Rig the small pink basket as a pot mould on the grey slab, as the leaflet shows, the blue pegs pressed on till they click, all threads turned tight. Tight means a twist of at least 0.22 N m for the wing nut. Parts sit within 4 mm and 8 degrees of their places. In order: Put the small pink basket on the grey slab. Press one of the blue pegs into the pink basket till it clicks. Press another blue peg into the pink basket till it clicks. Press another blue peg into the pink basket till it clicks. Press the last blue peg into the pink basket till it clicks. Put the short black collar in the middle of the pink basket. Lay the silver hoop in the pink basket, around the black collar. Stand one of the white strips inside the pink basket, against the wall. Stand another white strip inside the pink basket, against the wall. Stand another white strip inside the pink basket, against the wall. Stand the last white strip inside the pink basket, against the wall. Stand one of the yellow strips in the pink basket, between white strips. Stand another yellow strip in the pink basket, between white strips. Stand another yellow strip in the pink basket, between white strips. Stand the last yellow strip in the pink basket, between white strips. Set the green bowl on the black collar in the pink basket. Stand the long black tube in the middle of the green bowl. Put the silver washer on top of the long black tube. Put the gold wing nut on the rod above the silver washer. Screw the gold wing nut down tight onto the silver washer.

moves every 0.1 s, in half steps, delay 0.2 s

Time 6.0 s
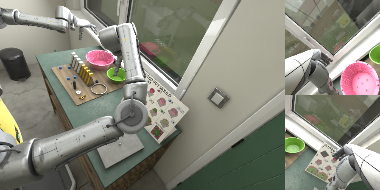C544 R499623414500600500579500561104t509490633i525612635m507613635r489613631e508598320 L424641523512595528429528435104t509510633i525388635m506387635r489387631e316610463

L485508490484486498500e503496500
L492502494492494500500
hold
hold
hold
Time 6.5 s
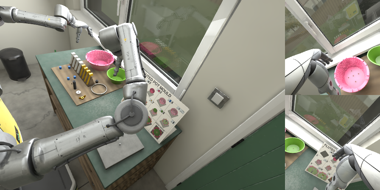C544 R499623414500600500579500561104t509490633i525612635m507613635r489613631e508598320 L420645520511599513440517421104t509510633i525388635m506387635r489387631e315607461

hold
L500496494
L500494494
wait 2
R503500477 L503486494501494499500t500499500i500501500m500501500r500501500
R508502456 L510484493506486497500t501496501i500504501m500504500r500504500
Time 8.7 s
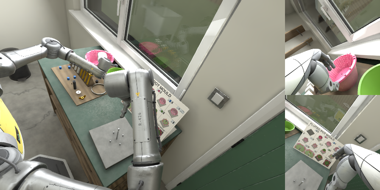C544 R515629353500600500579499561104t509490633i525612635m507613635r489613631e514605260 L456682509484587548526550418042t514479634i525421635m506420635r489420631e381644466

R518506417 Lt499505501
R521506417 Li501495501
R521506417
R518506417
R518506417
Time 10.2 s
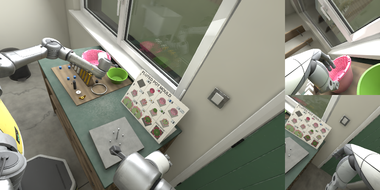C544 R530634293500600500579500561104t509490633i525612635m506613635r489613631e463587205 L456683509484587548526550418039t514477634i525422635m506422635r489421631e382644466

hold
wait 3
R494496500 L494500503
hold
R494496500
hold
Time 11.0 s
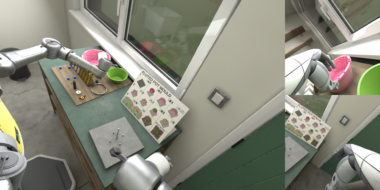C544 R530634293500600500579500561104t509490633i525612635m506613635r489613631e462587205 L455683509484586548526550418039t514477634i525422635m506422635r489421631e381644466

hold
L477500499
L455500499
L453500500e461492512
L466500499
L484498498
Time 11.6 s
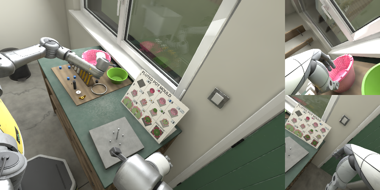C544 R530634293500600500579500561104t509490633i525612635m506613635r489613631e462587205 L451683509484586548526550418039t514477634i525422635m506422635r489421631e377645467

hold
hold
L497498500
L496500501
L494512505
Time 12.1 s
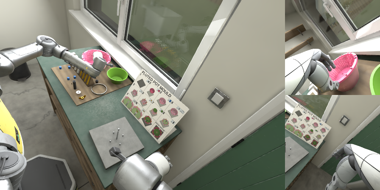C544 R530634293500600500579500561104t509490633i525612635m506613635r489613631e462587205 L447683509484586548526550418039t514477634i525422635m506422635r489421631e373643468

L494526511t500499500r500501500
L492536515
L491542517t500498500i500501500m500501500r500502500
L491540517t500497500i500502500
L492534515t501492499i499505500m500502500
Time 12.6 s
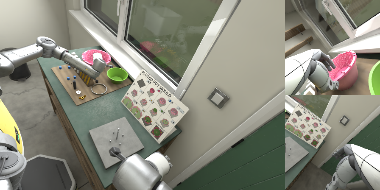C544 R530634293500600500579500561104t509490633i525612635m506613635r489613631e462587205 L446688511484587548526550418039t514477634i525422635m506422635r489421631e373646468

L495524510t500501500i499500500m500499500
L496514504t500502500i500499500m500501500
L496506501i500499500
hold
R497498500
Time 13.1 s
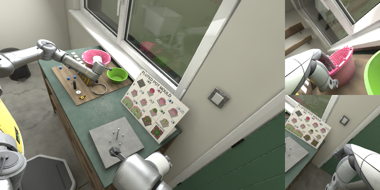C544 R530634293500600500579500561104t509490633i525612635m506613635r489613631e462587205 L445696514484587548526550418035t515474634i524424635m506422635r489423631e372650467

Lt500499500i500501500m500501500r500502500
Lt501496500i500505500m500504500r500505500
Lm500504500r500505500
Lt501496500i500505500m500504500r500505500
Lt500497500i500505500m500504500r500505500
Lt500497500i500505500m500504500r500505500
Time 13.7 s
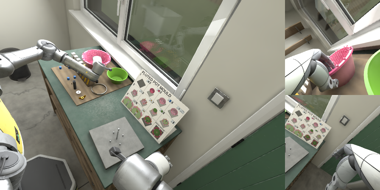C544 R530634293500600500579500561104t509490633i525612635m506613635r489613631e462587205 L445697515484587548526550418028t515472634i524428635m506427635r489428631e372650467

Lt500497500i500505500m500504500r500505500
Lt500497500i500505500m500504500r500505500
Lt500497500i500505500m500504500r500505500
Lt501497500i500505500m500504500r500505500
Lt501496500i500505500m500504500r500505500
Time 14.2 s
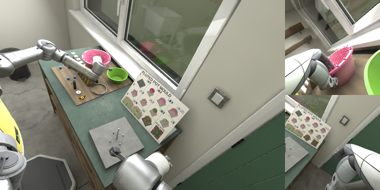C544 R530634293500600500579500561104t509490633i525612635m506613635r489613631e462587205 L445697515484586548526550418017t516467634i524436636m506433635r489435631e372650467

Li500505500m500505500r500505500
Lt501496500i500506500m500505500r500505500
Lt501496500m500505500r500504500
Lt500501500m500505500r500501500
Lt500494498i499504498m500501499r500502499
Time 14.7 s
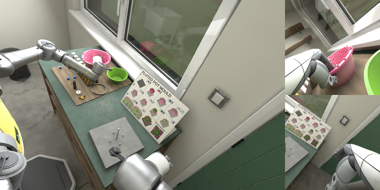C544 R530634293500600500579500561104t509490633i525612635m506613635r489613631e462587205 L445697515484586548526550418005t516463634i525444636m506440635r489442632e372650467

Lt502480493i498512495m500503497r500504498
Lt504467486i496518492m500506496r500506498
Lt503473489i496515493m500505498r500505498
Lt502476490
Lt502476490r500506497
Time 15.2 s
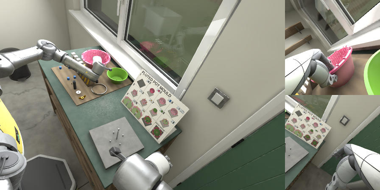C544 R530634293500600500579500561104t509490633i525612635m506613635r489613631e462587205 L445697515484587548526550418000t517460634i525446636m507445633r489443632e372650467

Lt503474489i493513494
Lt503474489
L499496499t503474489
L497478500t503474490i492513494e503484503
L497452500t503474490e500472506
L497418500500504500500t503472488i493515492e490456510
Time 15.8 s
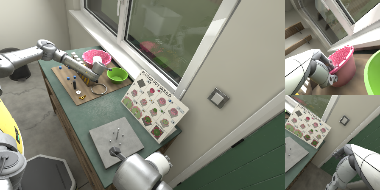C544 R530634293500600500579500561104t509490633i525612635m506613635r489613631e462587205 L445696514484587548526550417000t517462634i529448635m507446633r489443632e372650467

L499392496500510500500t503476490i497518492r500503499e484442512
L508400471501522501500t503473488i496520490m499504497
L519428441503532500500t504469486i495522490m499506497r500505498
L532458415503536500500t504466483i495524487m499507496
L541478395503538503500t504466483i494523488r500506497e510494499
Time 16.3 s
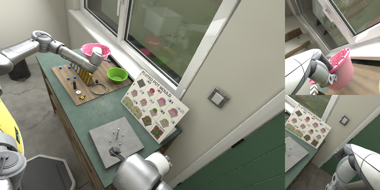C544 R530634293500600500579500561104t509490633i525612635m506613635r489613631e462587205 L447674510490586550516551415000t517460633i525445636m506445633r489444631e368638470

L547488384503538503500t504466483e524496496
L547488384503538500500t504466483e528498495
L544488384503538500500t504466483e533502494
L544488384501538501500t504466483e537500493
L542488384501538501500t504466483e543502490
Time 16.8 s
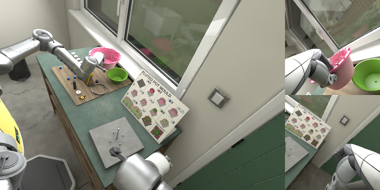C544 R530634293500600500579500561104t509490633i525612635m506613635r489613631e462587205 L459668481508585553485553417000t517460633i525446636m506446633r488444631e369635470

L537490382503538500500t504466483e540506490
L532488382501540499500t503466483e543502487
L529488382501540499500t503466483e544500486
L523490382501538499500t503466483e546502484
L520488382501538499500t503466483e549500482
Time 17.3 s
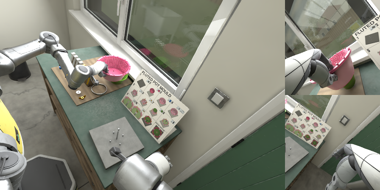C544 R530634293500600500579500561104t509490633i525612635m506613635r489613631e462587205 L471665449526583549456555429000t517460633i525446636m506446633r488444631e380635467

L515488379501538499500t503466483e552504479
L509488379501540499500t503466483i494523488e549506476
Re506498500 L506488379501540499500t503467484e549502476
L501488378503538497500t503467484e555500470
L496490377503538497500t503467484e556502469
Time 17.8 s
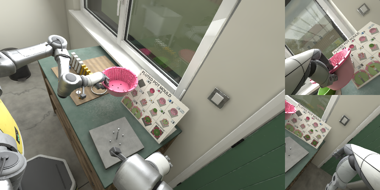C544 R530634293500600500579500561104t509490633i525612635m506613635r489613631e462587205 L476661416543582538434557451000t517460633i525446636m506446633r488444631e393636462

L496486377500540497500t503466484r501505498e556498463
L495488375500540497500t502466484e553522463
L494488377500540497500t502467484e551574449
L494488380500538497500t502467484e548590443
L496490388500536497500t502467484e545556446
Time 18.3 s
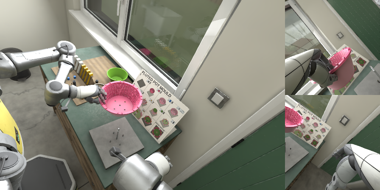C544 R530634293500600500579500561104t509490633i525612635m506613635r489613631e462587205 L477658382555580522423560478000t517460634i525446636m506446633r489444631e409637453

L495504414500530497500t502467484
L496514446500522497500t502467484
L496518476500512497500t502467484
L497518494t502467484
L497510500t502467484
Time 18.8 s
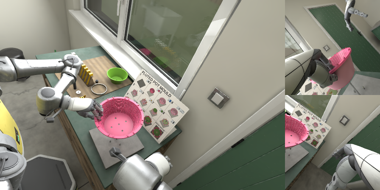C544 R530634293500600500579500561104t509490633i525612635m506613635r489613631e462587205 L476659358560579508420561500000t517460634i525446636m506446633r489444631e419650441

Lt502467484
Lt502467484
Lt502467484
Lt502467484
L501502499497496503500t502467484
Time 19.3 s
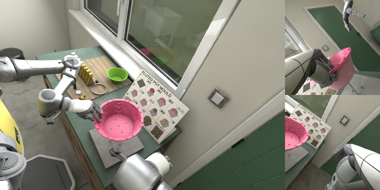C544 R530634293500600500579500561104t509490633i525612635m506613635r489613631e462587205 L476661358561579507421561500000t517460634i525446636m506446633r489444631e418653441

L504506496493494507500t501467484
L506506495493494507500t501467484
L504502496496494504500t501467484
L501502499t501467484
L499504499t501467484
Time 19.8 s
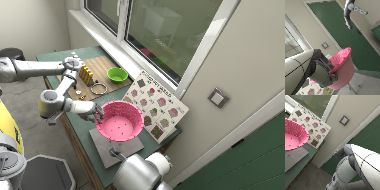C544 R530634293500600500579500561104t509490633i525612635m506613635r489613631e462587205 L478662357557582506418557495000t517460634i525446636m506446633r489444631e419654439

L497508500500500500500t501467484e499498501
L497510500t501467484
L497510500t501467484
L496510501t501467484
Lt501467484
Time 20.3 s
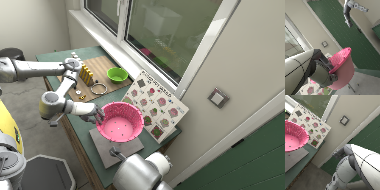C544 R530634293500600500579500561104t509490633i525612635m506613635r489613631e462587205 L478665357556583506417556493000t517460634i525446636m506446633r489444631e420655438

Lt501467484
L497498500t501467484
Lt501467484
L497500500t501467484
L494512500t500467484
L494528500t500467484i494524487
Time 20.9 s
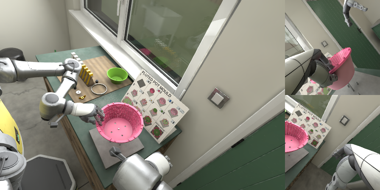C544 R530634293500600500579500561104t509490633i525612635m506613635r489613631e462587205 L478666357556583506417556494000t517460634i525446636m506446633r489444631e419656438

L496546501t500467484e486528500
L497560500t500467484e483532500
L497564500t500467484e480536499
L497564500500500500500t500467484e480536499
L496554501t500467484e483530497
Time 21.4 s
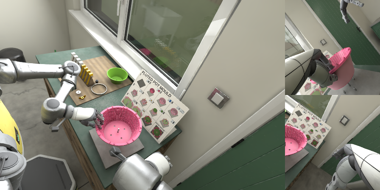C544 R530634293500600500579500561104t509490633i525612635m506613635r489613631e462587205 L478676357556583507418556493000t517460634i525446635m506446633r489444631e416662439

L497540500t500467484e487522498
L497528500t500467484e492514500
L497522500t500467484e493512498
L497516500t500467484e494508500
L496512501t500467484
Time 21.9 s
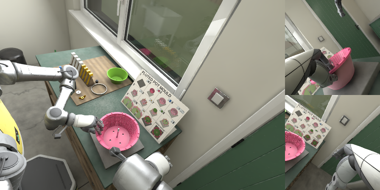C544 R530634293500600500579500561104t509490633i525612635m506613635r489613631e462587205 L478690357556583507417556493000t517460634i525446635m506446633r489444631e412669438

L496506501t500467484
Lt499467484m500507496
Lt499467484
Lt499467484
L497498500t499475489i496518491m500505497r500504498
Lt499491497i499506497m500502499r500501500
Lt500501500i500499500m500499500r500499500
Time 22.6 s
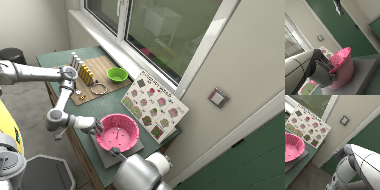C544 R530634293500600500579500561104t509490633i525612635m506613635r489613631e462587205 L478693357556583507417556493000t517460634i524446635m506446633r489444631e411671438

hold
Lm500499500r500499500
Lt500500499i500499500m500499500r500499500
Lt500502500i500497500m500497500r500497500
Lt499506500i500491499m500493500r500492499
Lt498510500i500484500m500489501r500492499
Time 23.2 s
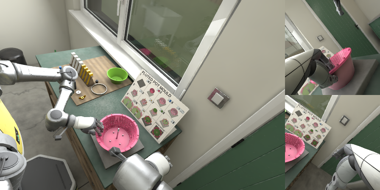C544 R530634293500600500579500561104t509490633i525612635m506613635r489613631e462587205 L478693357556583507417556493003t516462634i525444636m506444634r489442632e411671438

Lt498510501m500487502r500491499
Lt498510500i500488500m500487501r500489500
Lt499505501r500489501
Lt500502500
Lt500499500m501498500
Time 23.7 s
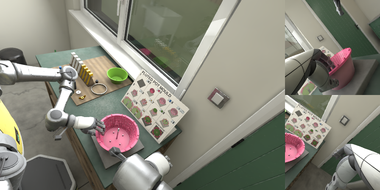C544 R530634293500600500579500561104t509490633i525612635m506613635r489613631e462587205 L478693357556583507417556493030t515474634i525427636m506428635r489430631e411671438

L497496500
L489482500
L482464498
L476442498e517476498
L472426496e524466496
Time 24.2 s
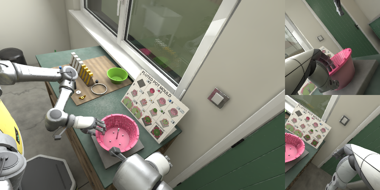C544 R530634293500600500579500561104t509490633i525612635m506613635r489613631e462587205 L477692357556583506417556493036t514475634i525423635m507424635r489423632e411671438

L477422497e526464495
L484424498e527462494
L487434498e522480488
L490446498e501552466
L494466500e487588457
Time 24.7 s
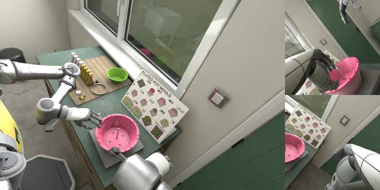C544 R530634293500600500579500561104t509490633i525612635m506613635r489613631e462587205 L472673356556583506417556493036t514475634i525423635m507423635r489423632e417663438

L497480503e487570463
L497490503e492534477
Le496512490
hold
hold
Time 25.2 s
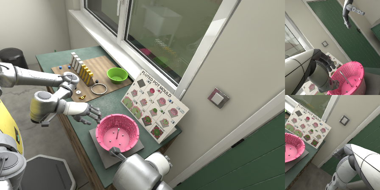C544 R530634293500600500579500561104t509490633i525612635m506613635r489613631e462587205 L471665356555583506417556493036t514475634i525423635m507423635r489423632e416676430

hold
Lt499504501i499495502m499504498r499501499
Lt497514502i497483503m499518486r499514493
Lt496526501i496472501m499528467r499529475
Lt495529498i494472497m500524457r500532454
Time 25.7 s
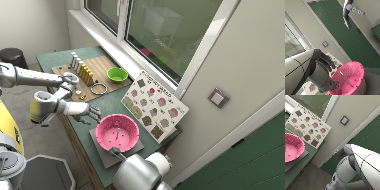C544 R530634293500600500579500561104t509490633i525612635m506613635r489613631e462587205 L471665356556583507417556493038t514478635i524420637m506426633r489424631e416676430

Lt497521497i494482496m501510466r500518451
Lm501500482r500505470
Lm501501493r501499487
Lm500501495r501499495
L497496500t501496501i500502501m500501496
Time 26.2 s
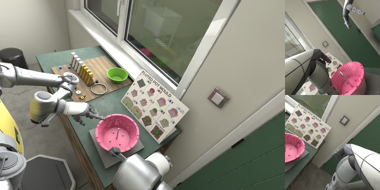C544 R530634293500600500579500561104t509490633i525612635m506613635r489613631e462587205 L471665356556583507417556493073t509509633i516388634m506452585r488457575e416676430

L496484504t501493501i500505501e494534473
L497476517501498501500t502490501i500508501e483576444
L498492554503498506500t502490500i500510500e441622426
L499512592504498510500t502491500i500510500e410638420
L497524616505496511500t502491500i500510500e410610434
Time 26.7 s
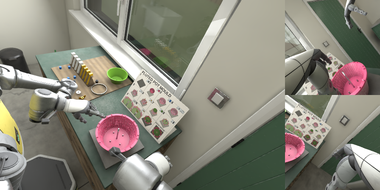C544 R530634293500600500579500561104t509490633i525612635m506613635r489613631e462587205 L471662359554584507417555493061t510501634i516395636m507453580r489456571e414684424

L495528620508494512500t502490500i500510500e426560482
L497528619508496512500t502490500i500511500e435514548
L498526620508496512500t502490500i500511500e436494577
L494524619507496510500t502490500i500511500e437490570
L490524614505496511500t501492500i500511500e437490562
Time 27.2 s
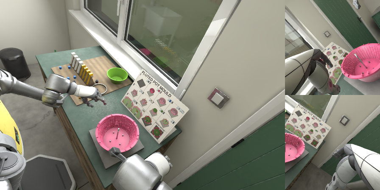C544 R530634293500600500579500561104t509490633i525612635m506613635r489613631e462587205 L470669390543589513410544494037t513486634i516412635m507453580r489456571e393706417

L483524610505496511500t501493500i500511500
L477522607507496510500t501493500i500505500
L467524602505496511500t500502500
L460524598507496513500t500492498i501512497m500500498r500500499
L455526595507496513500t500499500i500502500m500499500r500501500
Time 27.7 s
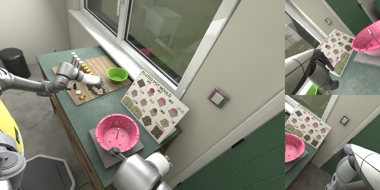C544 R530634293500600500579500561104t509490633i525612635m506613635r489613631e462587205 L466676421532593519406534493018t515474634i516426636m507453580r489456571e375703434

L448524590505496511500t501496500
L438524586505496511500t500496500i500503500m500500501r499500500
L431524584507496513500t501484496i502516495m500500497r500499497
L424526580507498513500t500500501i499499500m500500501r500499500
L417526575507498513500t499504501m500500501e413486507
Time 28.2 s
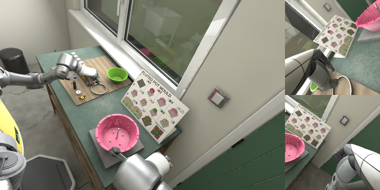C544 R530634293500600500579500561104t509490633i525612635m506613635r489613631e462587205 L452684447520595524403523492011t515469634i517432635m507453580r489457571e355699443

L412526572507496513500
L409526570504496513500
L409526570504496513500
L407526571505496514500i500499500
L408524568505496514500e423476488
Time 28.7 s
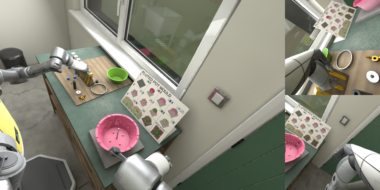C544 R530634293500600500579500561104t509490633i525612635m506613635r489613631e462587205 L428691467508595529401511490013t515470634i516429635m507453580r489456571e329694445

L416524563505498511500e435480484
L438528545504498510500
L464532526504498507500
L484526512504498504500
L494520503
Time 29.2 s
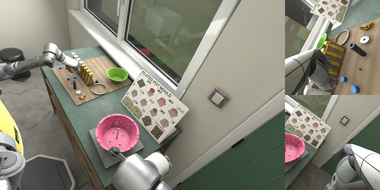C544 R530634293500600500579500561104t509490633i525612635m506613635r489613631e462587205 L407699483498594533401501489013t515470634i516429635m507453580r489456571e310688441

hold
hold
hold
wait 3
L500498497
hold
